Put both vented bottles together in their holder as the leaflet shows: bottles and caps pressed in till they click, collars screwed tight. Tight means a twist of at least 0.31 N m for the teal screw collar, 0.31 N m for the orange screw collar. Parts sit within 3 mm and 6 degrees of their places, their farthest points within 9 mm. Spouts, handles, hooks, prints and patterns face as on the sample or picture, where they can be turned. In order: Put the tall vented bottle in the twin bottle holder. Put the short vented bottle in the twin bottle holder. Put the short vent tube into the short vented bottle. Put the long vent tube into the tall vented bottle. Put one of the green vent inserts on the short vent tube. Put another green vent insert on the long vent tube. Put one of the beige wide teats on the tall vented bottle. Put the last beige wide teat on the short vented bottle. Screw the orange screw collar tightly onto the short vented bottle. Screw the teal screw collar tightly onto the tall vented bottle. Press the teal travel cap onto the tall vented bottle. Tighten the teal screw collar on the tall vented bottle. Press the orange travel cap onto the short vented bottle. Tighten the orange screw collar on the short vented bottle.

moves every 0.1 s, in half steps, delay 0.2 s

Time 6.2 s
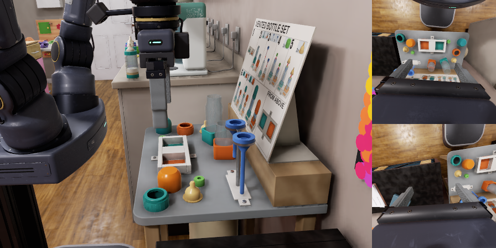C521 R488542369500600500499500600110e415460383 L481521463500600500499500600110e427456519

hold
L508512511500500500465
L522528518
L538550530
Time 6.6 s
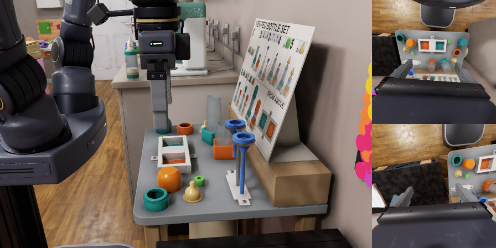C521 R489542368500600500499500600110e415460383 L481521463500600500499500600110e427456519

L550564539
L558570545
L563572549
L564572550
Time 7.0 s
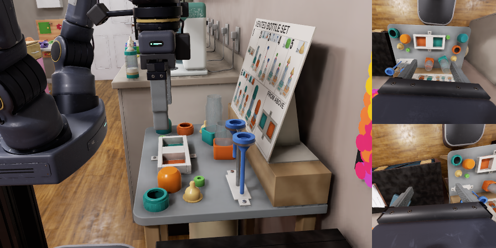C521 R489542368500600500499500600110e415460383 L491532469499600500499500600078e431457519

L563572547
L563570547
L563572549
L558572545
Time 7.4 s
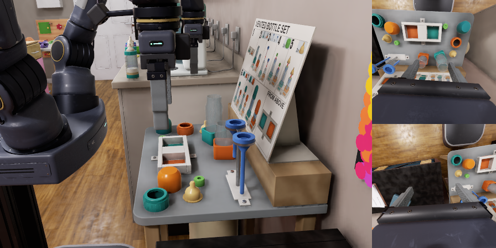C521 R489542368500600500499500600110e415460383 L505548479499600500499500600075e441462518

L552574539
L535562529
L519544516
L505522507
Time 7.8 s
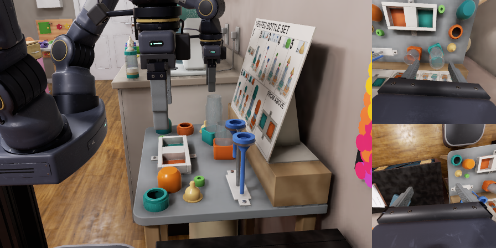C521 R489542368500600500499500600110e415460383 L517564487499600500499500600075e453469518

hold
hold
hold
hold
hold
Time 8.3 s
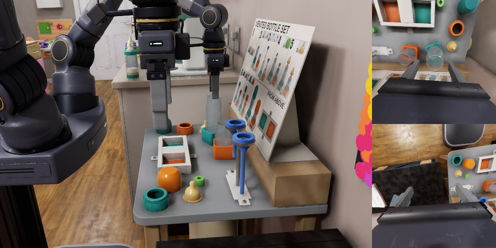C521 R489542368500600500499500600110e415460383 L519568489500600500499500600075e456472517

L496498503
hold
L496498503
L497498501
hold
L497502501
L497514501498500499500
L499532502
L500552500
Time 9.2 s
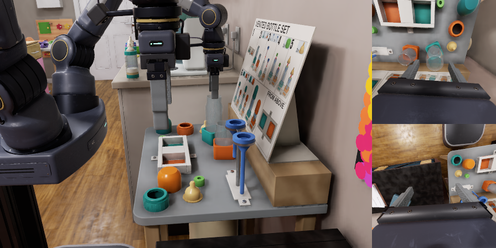C521 R489542368500600500499500600110e415460383 L518569489500600500499500600075e456472517

L499560502500500500471
L497552501
L499530502
L499512502
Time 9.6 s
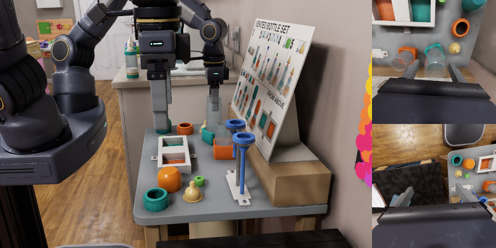C521 R489542368500600500499500600110e415460383 L518580489500600500499500600075e460475516

hold
L497504501500500500490
L497504501501500498490
hold
hold
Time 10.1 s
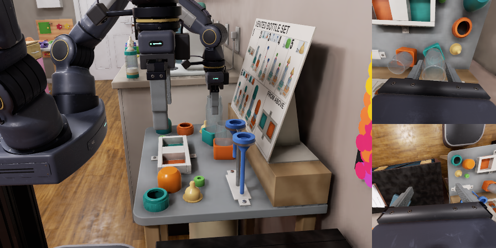C521 R489542368500600500499500600110e415460383 L518582488500600500499500600057e461477516

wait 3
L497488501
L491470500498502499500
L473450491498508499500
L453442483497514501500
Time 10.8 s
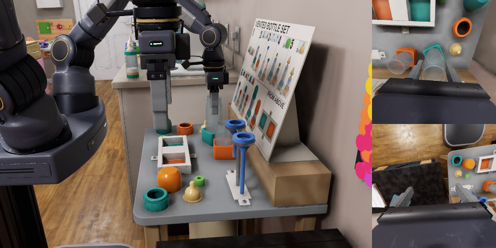C521 R489542368500600500499500600110e415460383 L518581488500600500499500600057e461476516

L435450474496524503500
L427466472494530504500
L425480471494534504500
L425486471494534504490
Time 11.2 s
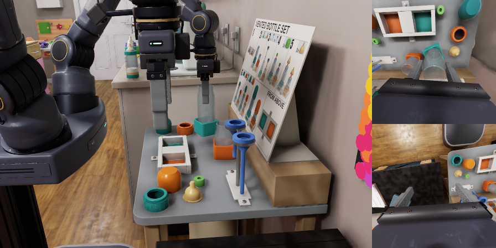C521 R488542368500600500499500600110e415460383 L510571485500600498509502600057e453469518

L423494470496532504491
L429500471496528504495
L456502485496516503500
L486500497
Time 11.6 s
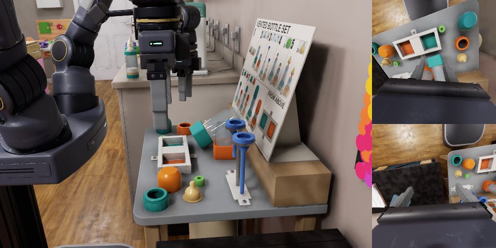C521 R489542368500600500499500600110e415460383 L494568479496600494533506594047e446464522

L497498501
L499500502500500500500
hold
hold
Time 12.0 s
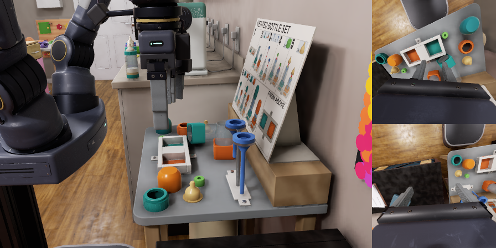C521 R489542368500600500499500600110e415460383 L489568477495600493539508592042e444463522

L497498501
L497498501500500500530
L506506505500496500500
L520518510501490498500
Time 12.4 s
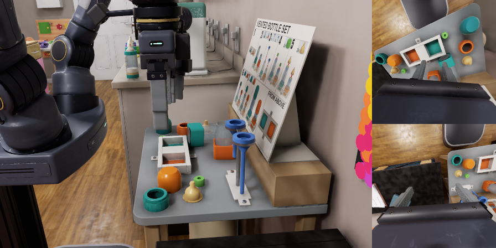C521 R489542368500600500499500600110e415460383 L489568477495600493539508592042e444464522

L532530516501480498500
L539536520504470497500
L543536522504464497500
L542534519504462497500
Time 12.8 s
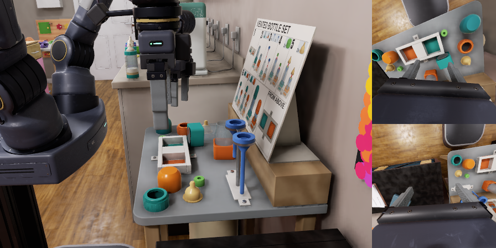C521 R489542368500600500499500600110e415460383 L493572478496600494533507594072e447465521

L542532519505462498500
L540530518505462498500
L542534519505462498500
L543538522504464497500
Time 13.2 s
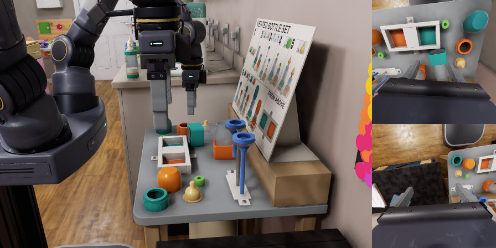C521 R489542368500600500499500600110e415460383 L502580482498600496506504600072e453469517

L539540520504472497500
L529538514503482499500
L514526507501490498500
L504510504
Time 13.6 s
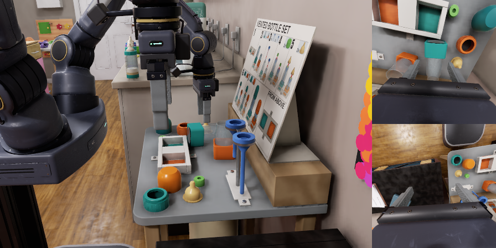C521 R489542368500600500499500600110e415460383 L511588486500600499481501598072e460475512

L499500502500500500500
hold
hold
L498510504
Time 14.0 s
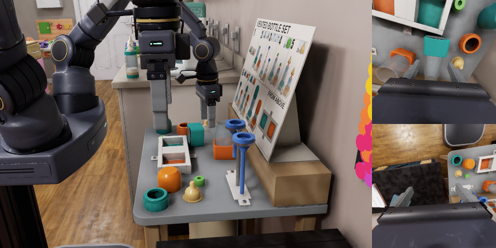C521 R489542368500600500499500600110e415460383 L513591487500600500477500597072e462478511

L497524505
L498538504
L497542501
L497534501
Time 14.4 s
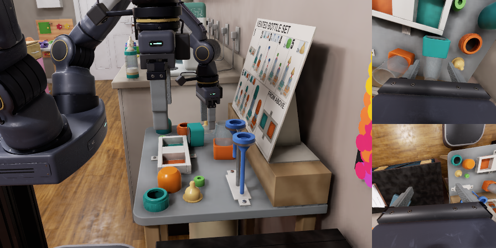C521 R489542368500600500499500600110e415460383 L513594487500600500477500597072e463479510

L499520502
L499508502
hold
hold
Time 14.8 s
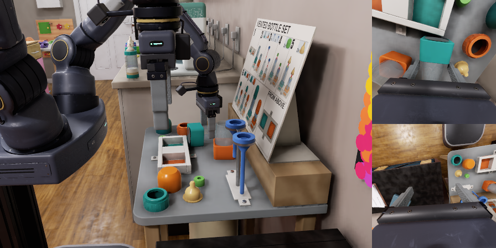C521 R489542368500600500499500600110e415460383 L513601487500600500477500597072e466483509

L497500501500500500472
hold
hold
L499498502
hold
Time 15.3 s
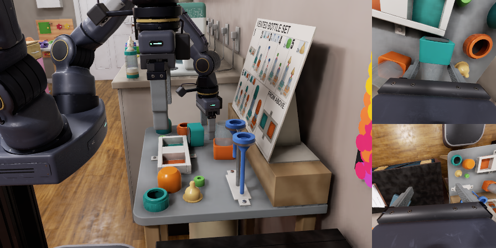C521 R489542368500600500499500600110e415460383 L513601487500600500477500597072e467483509

hold
hold
hold
L497480501
L497460501499502497500
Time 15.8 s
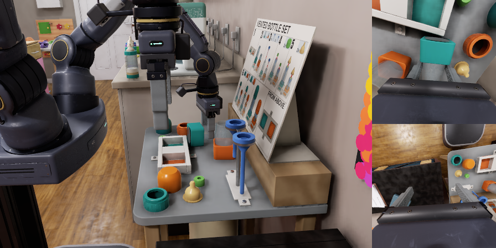C521 R489542368500600500499500600110e415460383 L513601487500600500477500597057e467483509

L496436500501514494500
R497498505500500500465 L493424501502528487500
R497498523504500500500 L491430500501544480500
R498498548509500500500 L489444499501554476500
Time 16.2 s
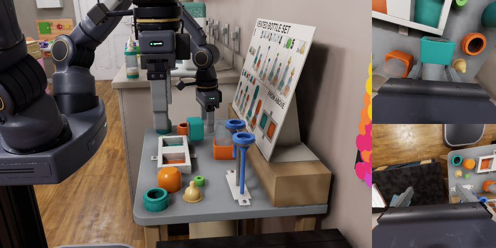C521 R489542368500600500499500600110e415460383 L513594487502600500481500598057e463479510

R500498580516498499500 L488458496498560472500
R501500606522498500500 L487466496496560473500
R500500621524498501500 L485472495493560474500
R499502623527498500500 L483476494489558477500
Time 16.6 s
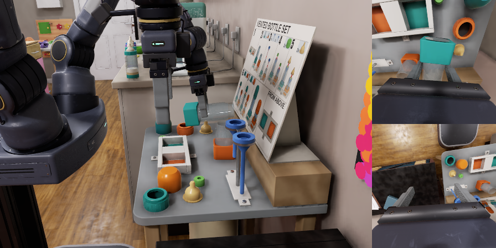C521 R489542377500600507498493600097e415459383 L511582486518598497517500598057e453469516

R498502624529498501500 L479480492485558477500
R499504623530498502500 L478482491484558479500
R500508625533498501500 L474484489481560479500
R498510624534498499500 L470486489479560483500
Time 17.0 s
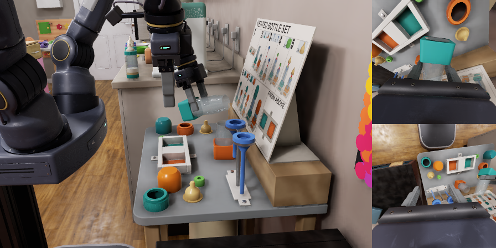C521 R489542402499597525497475597075e416459384 L508577485530593479557500582057e447466530

R499512623536500500500 L463488488477560484500
R498514620538498501500 L457490487475560487500e500574621
R499518614540498500500 L453492487474560489500
R498522606538498499500 L448494487475556492500
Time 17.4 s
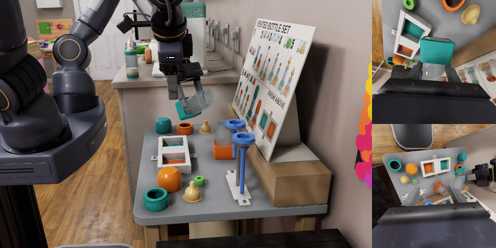C521 R490545429498588547496453588075e421461384 L502574482527584453587500550057e446474553

R497528595531498500500 L454496490479544494500
R496534588523500498500 L462500492484532496500
R498534566514500498500 L476500495
R495528545 L487500498497506501500
